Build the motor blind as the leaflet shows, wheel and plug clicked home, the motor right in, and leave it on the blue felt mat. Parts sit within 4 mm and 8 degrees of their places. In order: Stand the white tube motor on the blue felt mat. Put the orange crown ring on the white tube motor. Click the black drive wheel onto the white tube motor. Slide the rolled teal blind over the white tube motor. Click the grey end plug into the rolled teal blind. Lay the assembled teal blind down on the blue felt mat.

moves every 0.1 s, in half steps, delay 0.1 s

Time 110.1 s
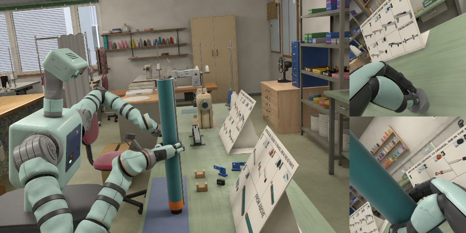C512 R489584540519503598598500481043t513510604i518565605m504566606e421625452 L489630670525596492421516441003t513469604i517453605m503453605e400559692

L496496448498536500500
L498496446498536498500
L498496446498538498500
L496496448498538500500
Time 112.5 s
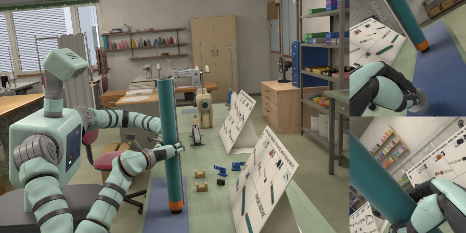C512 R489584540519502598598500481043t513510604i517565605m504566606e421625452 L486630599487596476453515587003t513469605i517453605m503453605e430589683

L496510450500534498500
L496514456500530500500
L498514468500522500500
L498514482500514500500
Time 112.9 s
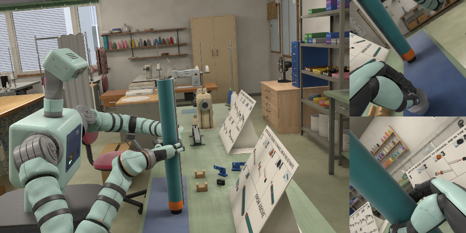C512 R489584540519502598598500481043t513510604i517565605m504566606e421625452 L486633589482596480476516596003t513469605i517453605m503453605e439595674

L498510492
L498506498
L498502502
hold
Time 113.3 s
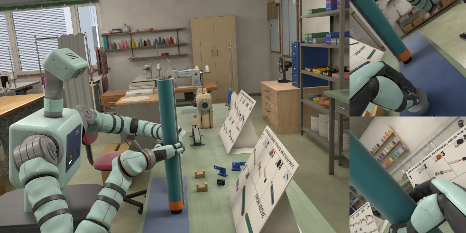C512 R489584540519502598598500481043t513510604i517565605m504566606e421625452 L486636587481596480480516597003t513469605i517453605m503453605e441597671

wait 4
L500498500
hold
L498498500
hold
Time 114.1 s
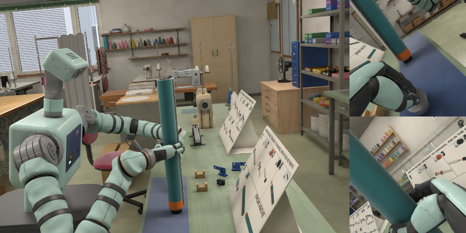C512 R489584540519502598598500481043t513510604i517565605m504566605e421625452 L486636588481596480479516597003t513469605i517453605m503453605e441597671

hold
L498498500t501488496i500508497m501504499
L498500500t500496499i500503499m500501500
Lt500501500i500499500m500499500
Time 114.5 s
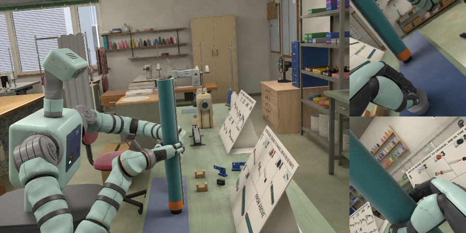C512 R489584540519502598598500481043t513510604i517565605m504566605e421625452 L486636588481596480479516597003t513469605i517453605m503453605e441598671

Lt500502500i499499500
Lt500502500i499499500m500498500
L498498500500498500500t500502500i500498500m500498500
L498498500500490500500t500505500i500494500m500494500
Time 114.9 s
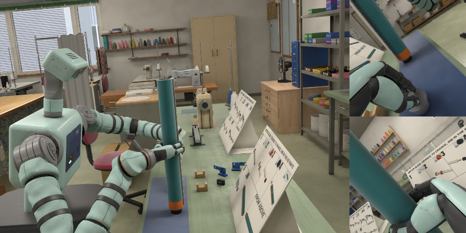C512 R489584540519502598598500481043t513510604i517565605m504566605e421625452 L486636588481596480479516597007t513471605i517451606m503451605e441598671

L498498500500482500500t500508500i500490499m500489500
L496496500500472500500i500492499m500492500
L496496500500466500500i500496500m500496500
L496496500500464498500
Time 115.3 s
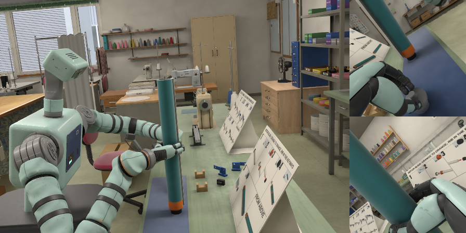C512 R489584540519502598598500481043t513510604i517565605m504566605e421625452 L486637588484596478466515593022t512477605i517443605m503442605e439597674

L496498500498462498500
L498498500498462500500i501501500m501501500
L498496500500462500500
L496496498500464500500
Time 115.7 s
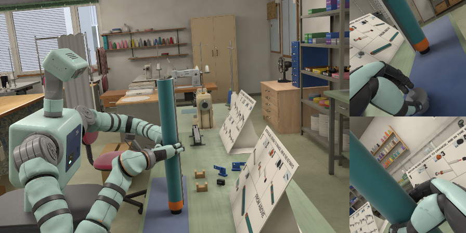C512 R489584540519502598598500481043t513510604i517565605m504566605e421625452 L486637588491596474442516580025t512479605i517442606m503442605e435595677

L496498498500464500500
L498496498500462500500
L498496500500462500500
L496496498500462500500
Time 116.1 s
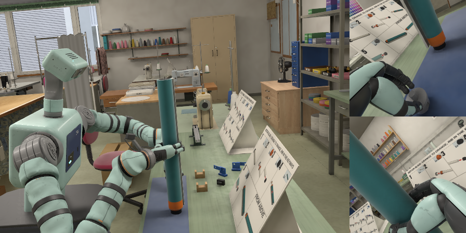C512 R489584540519502598598500481043t513510604i517565605m504566605e421625452 L486636588498596473422516560024t512479605i518442606m504443605e432597678

L496498498500462500500
L498498498500462500500
L498496498502462498500
L498498498502462498500
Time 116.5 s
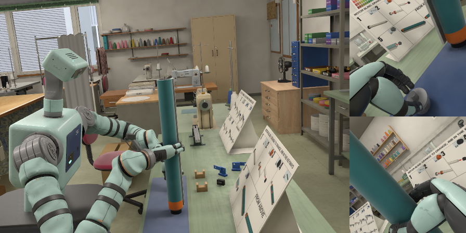C512 R489584540519502598598500481043t513510604i517565605m504566605e421625452 L486636587506596473408516535024t512479605i518442606m504443605e432604676

L496498498500464500500
L496498498500464500500
L498498498502462500500
L498498498502462500500
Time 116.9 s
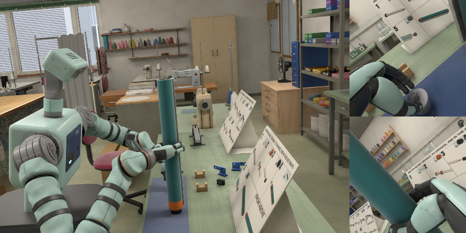C512 R489584540519502598598500481043t513510604i517565605m504566605e421625452 L486636587514596476402516508024t512479605i518442606m504443605e433612670

L496498496500464500500
L496498496500470500500e512528460
L498498498502476500500
L498498500502486500500
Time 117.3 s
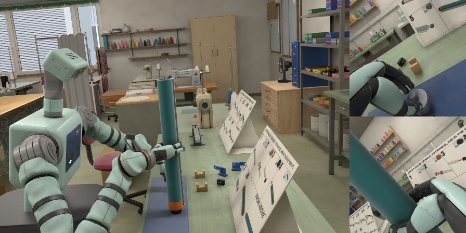C512 R489584540519502598598500481043t513510604i517565605m504566605e421625452 L486636587520596480403516481024t512479605i518442606m504443605e435619661

hold
Rt501526495i500484497 L498498500
hold
Lt500496500i500504500m500502500
L500498500t500494500i500506500m500505500
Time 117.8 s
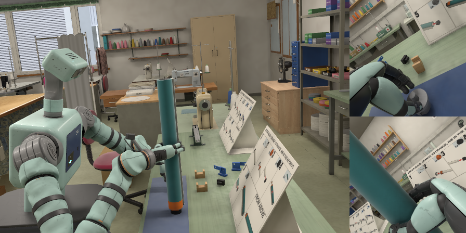C512 R489585540519502598598500481043t513510604i518565605m504566605e421625452 L486636587521596482404516475024t512479605i518442606m504443605e436621658

L500498500500500502500i500506500
L500498500t500494500i500506500m500505500
Lt500495500i500506500m500505500
Lt500495500i500506500m500505500
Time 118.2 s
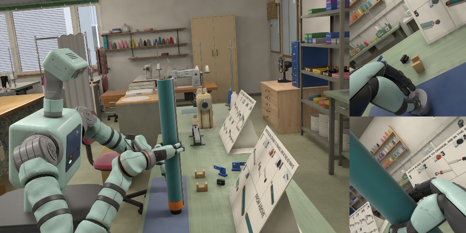C512 R489585540519502598598500481043t513510604i518565605m504566605e421625452 L487637587520596482404515476013t512474605i518449606m504447605e436621658

Lt500494500i500507500m500505500
Lt500500499i499502499m500505500
Lt500497499i499504499m499500500
Lt501491497i499507497m500501499
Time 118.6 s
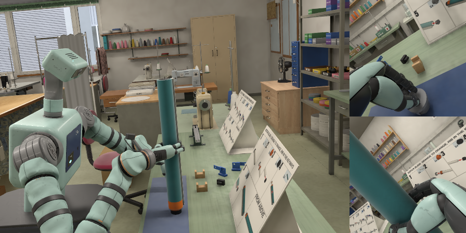C512 R489585540519502598598500481043t513510604i518565605m504566605e421625452 L487637587520596482404515476006t512471605i518453607m504452606e436621658

Lt502484495i499510496m500502498
Lt502482493i499512495m500504497
L498494500500502500500t502483494m500505498
L498474500500508500500
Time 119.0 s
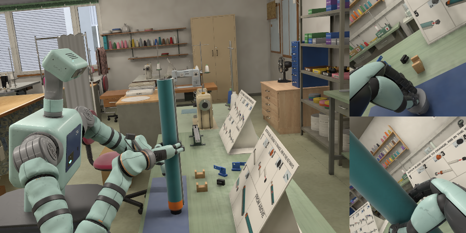C512 R489585540519502598598500481043t513510604i518565605m504566605e421625452 L487637587520596482404515476003t512469604i518454606m503452605e436621658

L498448500500514498500
L498426498502520498500
L500408496504524500500e538444512
L500398494502526500500e544432510
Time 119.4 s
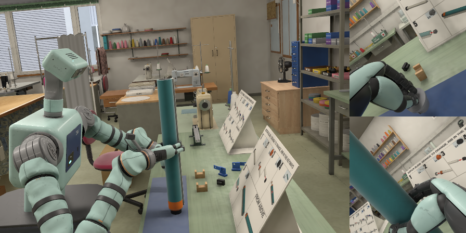C512 R489585540519502598598500481043t513510604i518565605m504566605e421625452 L487627587519596481402516485003t512469604i518454606m503452605e439616660

L500392490502526498500
L500388488502526498500
L502386488502528500500
L502388488502528500500
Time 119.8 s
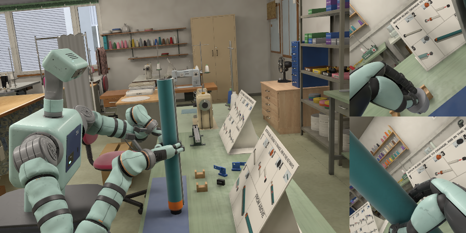C512 R489585540519502598598500481043t513509604i518565605m504566605e421625452 L487604585516597479402517505003t512469604i518454606m503452605e449600661

L502388486502526498500e530432488
L502386486502526498500e530436478
L502388486502526498500e526436478
L502390488502526498500e522436476
